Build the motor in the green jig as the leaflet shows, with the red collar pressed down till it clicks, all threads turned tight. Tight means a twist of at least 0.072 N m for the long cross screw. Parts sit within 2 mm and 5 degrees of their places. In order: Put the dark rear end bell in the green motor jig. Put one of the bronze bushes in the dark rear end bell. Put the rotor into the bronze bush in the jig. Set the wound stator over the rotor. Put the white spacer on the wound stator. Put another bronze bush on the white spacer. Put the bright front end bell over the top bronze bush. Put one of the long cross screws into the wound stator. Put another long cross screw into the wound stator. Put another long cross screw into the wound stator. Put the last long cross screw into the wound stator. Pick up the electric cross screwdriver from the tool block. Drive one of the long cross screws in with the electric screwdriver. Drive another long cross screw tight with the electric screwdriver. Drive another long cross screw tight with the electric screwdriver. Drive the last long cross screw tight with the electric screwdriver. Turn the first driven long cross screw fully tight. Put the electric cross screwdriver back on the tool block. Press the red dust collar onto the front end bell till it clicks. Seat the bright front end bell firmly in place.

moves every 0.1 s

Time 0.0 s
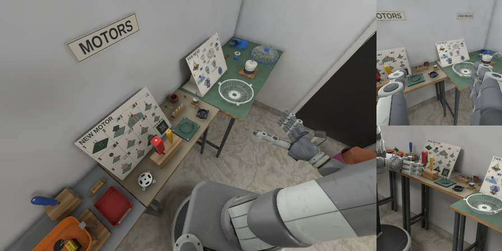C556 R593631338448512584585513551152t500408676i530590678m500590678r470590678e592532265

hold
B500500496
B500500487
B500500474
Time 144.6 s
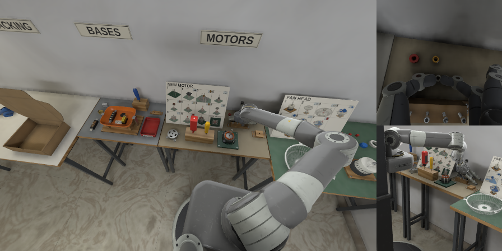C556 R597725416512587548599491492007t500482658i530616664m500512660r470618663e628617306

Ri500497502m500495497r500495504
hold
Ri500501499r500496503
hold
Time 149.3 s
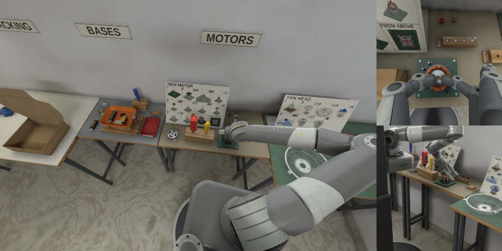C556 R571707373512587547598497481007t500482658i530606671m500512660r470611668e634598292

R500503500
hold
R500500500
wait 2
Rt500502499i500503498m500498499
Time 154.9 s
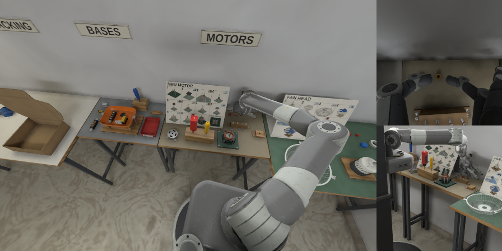C556 R595715427511590542598497480028t500473658i530624657m500525660r470624657e622613314

R500516500
R500517500
R499515501
R500510500
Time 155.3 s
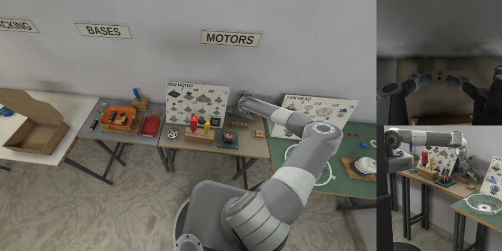C556 R595722427511590543598498480028t500473658i530624657m500525660r470624657e622617315

R500505499
Re501506499
R500500500
hold
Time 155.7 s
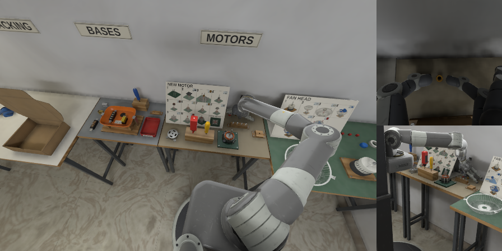C556 R595723427511590543598498480028t500473658i530624657m500525660r470624657e622619315

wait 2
Rt500507500m500495500
hold
Rm500495500
Rt500504500m500494500
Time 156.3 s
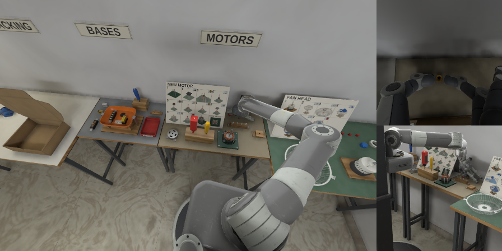C556 R595723427511590543598498480018t500479658i530624657m500520660r470624657e622619315

Rm500495500
Rt500503499m500494499
Rt500504499m500494499
Rt500504499m500495500
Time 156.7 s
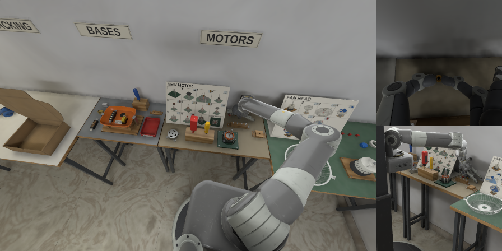C556 R595723427511590543598498480008t500482658i530624657m500513660r470624657e622619315

Rt500499500m500500501
Rt500500499i500498501m500497498r500498501
Rt500502498i500494505m500495496r500493506
Rt500504498i500493506m500494497r500492506
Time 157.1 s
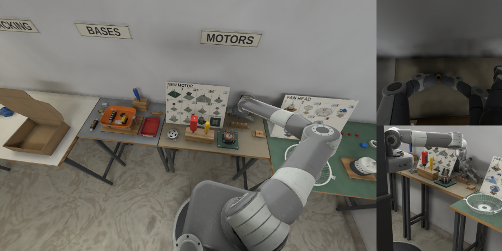C556 R595723427511590543598498480007t500482658i530622659m500512660r470622659e622619314

Ri500492506m500495498r500492506
Ri500492506r500492506
Ri500492506r500492505
Ri500492505r500492505
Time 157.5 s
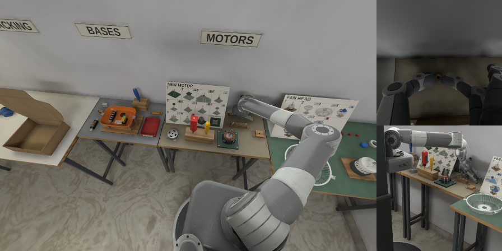C556 R595723427511590543598497480007t500482658i530612667m500513660r470616664e622619315

Ri500492505r500492505
R499500500
R499498500i500493504
R499494500
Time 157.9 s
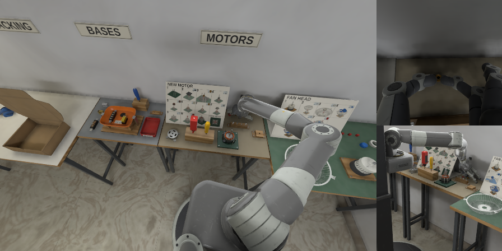C556 R595722427512590543598497480007t500482658i530604672m500513660r470612666e622619315

R500488501r500494504
R500480499r500495503
R500471497r500495503
R498467490r500495503e507479490
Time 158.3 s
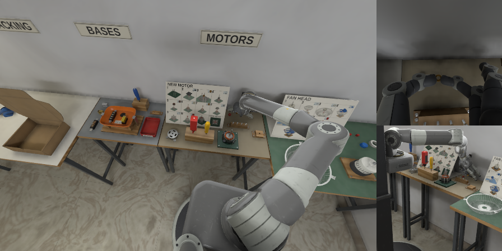C556 R595714427511590543598498480007t500482658i530600674m500513660r470605670e623612313

R496466481500499500500
R494471469r500496503
R491477460e513473474
R489482454e513476471
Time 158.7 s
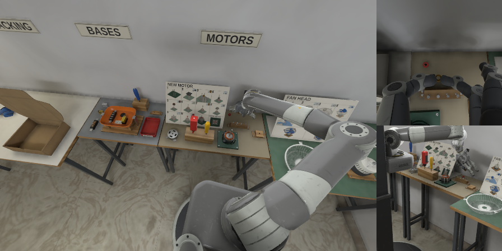C556 R593702416511589544598498480007t500482658i530600674m500513660r470601673e628601304

R487484452e511476471
R484484452e508475473
R479484454e504475477
R475485456e501476482
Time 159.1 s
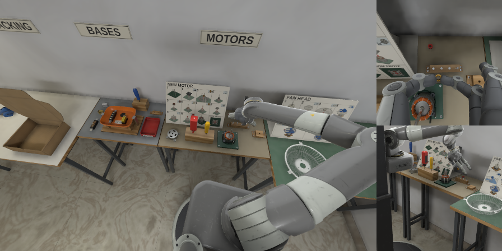C556 R585693393511589544598498480007t500482658i530600674m500513660r470600674e632590292

R472486458e498477486
R473487462e497479489
R477490468e496483493
R483494477e497488496
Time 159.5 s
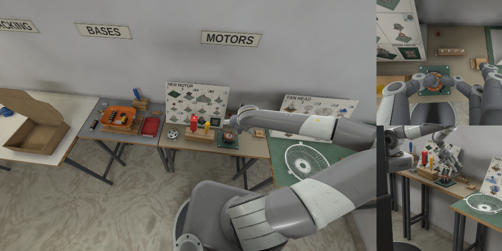C556 R575688378511589544598498480007t500482658i530600674m500513660r470600674e631581286

R489498486
R494501494499499501500
R498501498
hold
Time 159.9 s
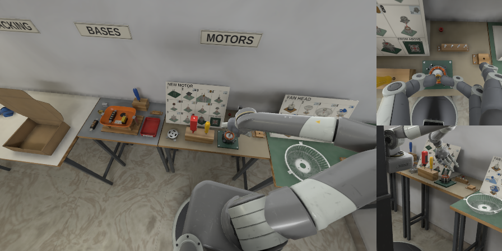C556 R571688372510590543598498481007t500482658i530600674m500513660r470600674e630580285

hold
hold
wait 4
R499500500
R499501500
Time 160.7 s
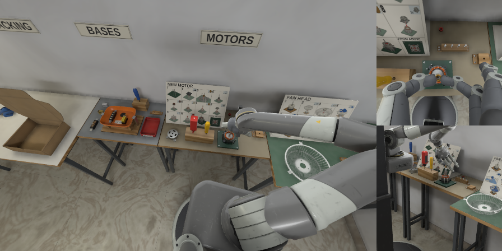C556 R571688373510590543598498481007t500482658i530600674m500513660r470600674e630580286

R499503500
R499504500
R500505500
R500507500
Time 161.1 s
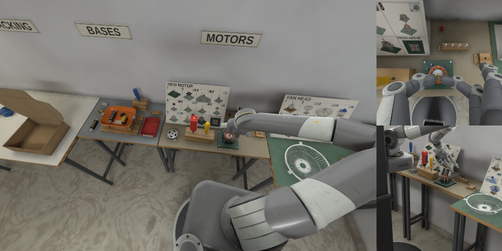C556 R571689373510590543598498481007t500482658i530600674m500513660r470600674e630581286

R500508500
R500511500e505512502
R500514500
R500517500
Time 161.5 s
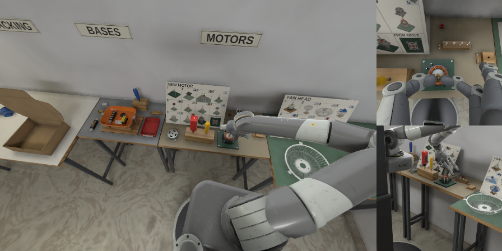C556 R570694373510590543598498481007t500482658i530600674m500513660r470600674e632585288

R500518500
R500518500e504517504
R501518500
R501515500
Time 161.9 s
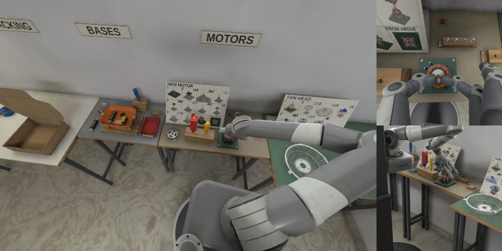C556 R571702373510590543598498481007t500482658i530600674m500513660r470600674e633592291

R500511500
R499506499
R500503499
hold
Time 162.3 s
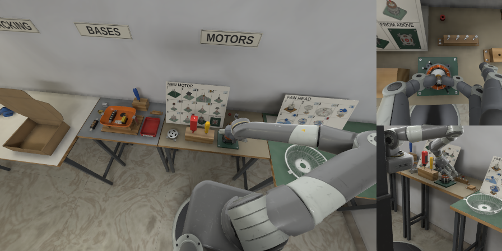C556 R571706372510590543598498481007t500482658i530600674m500513660r470600674e633594292

R500500500
hold
hold
R500499500t500503498m500496498
Rt500501499m500499499
